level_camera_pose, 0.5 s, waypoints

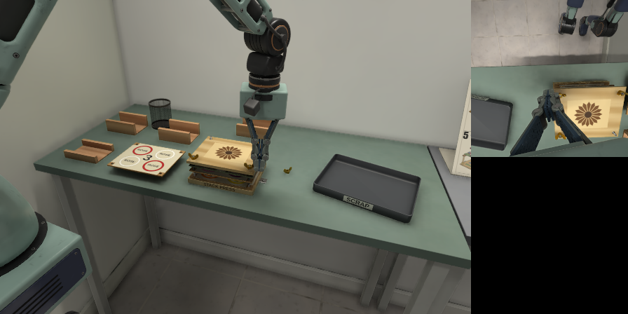R 60 381 626, 0 100 0, -100 0 9, 0. Base. Camera 478, 1 51 86, 100 -1 0
R515595406500600500400500509000 B500500500

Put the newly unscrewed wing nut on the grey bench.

R513596416500600500400500506000
